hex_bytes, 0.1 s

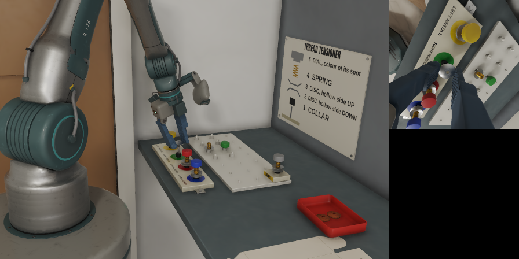R -25 446 1172, 25 95 17, 78 -30 55, 29. Base. Camera 517, 1 33 94, 100 -2 0

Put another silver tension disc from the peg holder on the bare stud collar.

800800800800800800B42800800800
